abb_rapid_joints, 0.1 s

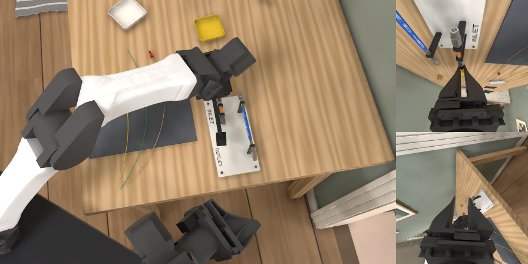R joints 65 7 129 27 153 -2, 310 -122 171, 86 -26 -43, -32 38 -87, 30. L joints 27 52 66 39 115 64, 570 86 68, 51 22 -83, -62 76 -18, 8. Camera 201 -80 912, 29 17 -94, 49 -87 -1
T_ROB_R: MoveAbsJ [65.4,7.1,129.1,27.3,153.2,-2.2], vmax, fine, tool0;
T_ROB_R: g_MoveTo 30.3;
T_ROB_L: MoveAbsJ [26.6,52.1,65.8,38.7,115.2,63.7], vmax, fine, tool0;
T_ROB_L: g_MoveTo 8.1;

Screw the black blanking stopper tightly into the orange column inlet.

T_ROB_R: g_MoveTo 30.0;
T_ROB_L: MoveAbsJ [25.3,45.4,80.8,22.7,111.1,64.3], vmax, fine, tool0;
T_ROB_L: g_MoveTo 3.1;
